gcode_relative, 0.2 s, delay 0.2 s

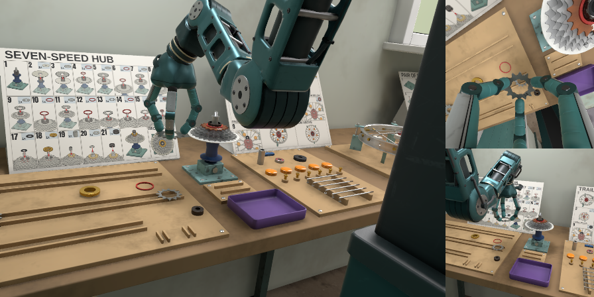R 503 -17 142, 0 -1 -100, -85 -52 0, 44, tips 0 -29 151, 27 15 152, -27 15 152. Base. Camera -198 317 367, 79 -53 -32, -52 -84 11

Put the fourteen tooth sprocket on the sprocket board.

G91 G1 X-13.2 Y31.8 Z-30.3 A-0.3 B0.1 C1.7 S28.9
